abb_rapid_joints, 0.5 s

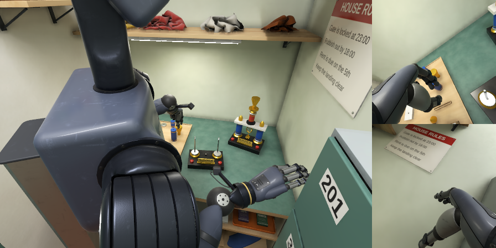R joints -11 13 -38 128 -70 -45 63, 469 -83 1138, 84 -2 -54, 54 -2 84, 96, tips 15 -12 123, 21 106 124, 4 106 125, -13 107 122, -28 104 102. L joints -32 26 33 130 8 -85 55, 293 506 1009, 3 0 -100, -45 -89 -2, 21, tips 15 -29 124, 23 -65 126, 6 -65 125, -10 -40 66, -21 -39 59. Torso joints 879. Base. Camera 78 -361 1602, 24 80 -55, 96 -29 -1
T_ROB_R: MoveAbsJ [-10.6,12.8,-38.3,128.3,-70.1,-44.9,63.3], vmax, fine, tool0;
T_ROB_R: g_MoveTo 96.0;
T_ROB_R: Set_thumb [15.0,-12.1,123.0];
T_ROB_R: Set_index [21.1,105.7,124.2];
T_ROB_R: Set_middle [3.9,106.4,125.3];
T_ROB_R: Set_ring [-12.5,106.7,121.6];
T_ROB_R: Set_little [-28.2,104.4,102.2];
T_ROB_L: MoveAbsJ [-31.9,25.7,32.7,130.3,8.0,-85.0,54.6], vmax, fine, tool0;
T_ROB_L: g_MoveTo 20.8;
T_ROB_L: Set_thumb [15.2,-29.1,124.4];
T_ROB_L: Set_index [23.5,-64.9,125.9];
T_ROB_L: Set_middle [6.4,-64.9,125.0];
T_ROB_L: Set_ring [-9.6,-40.1,65.8];
T_ROB_L: Set_little [-21.1,-39.4,59.1];
Set_torso [878.9];
Set_base [0.0,0.0,0.0];

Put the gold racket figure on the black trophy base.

T_ROB_R: MoveAbsJ [-10.7,12.8,-38.3,128.2,-70.2,-44.9,63.3], vmax, fine, tool0;
T_ROB_R: Set_thumb [14.9,-12.0,123.1];
T_ROB_R: Set_index [21.1,105.6,124.3];
T_ROB_R: Set_middle [3.9,106.3,125.3];
T_ROB_R: Set_ring [-12.6,106.7,121.6];
T_ROB_R: Set_little [-28.2,104.3,102.2];
T_ROB_L: MoveAbsJ [-43.7,28.3,52.6,120.1,27.2,-71.5,40.7], vmax, fine, tool0;
T_ROB_L: g_MoveTo 20.7;
T_ROB_L: Set_thumb [14.8,-28.7,124.4];
T_ROB_L: Set_index [23.5,-65.0,125.9];
T_ROB_L: Set_middle [6.4,-65.0,125.0];
T_ROB_L: Set_ring [-9.7,-40.0,65.7];
T_ROB_L: Set_little [-21.6,-39.4,58.4];
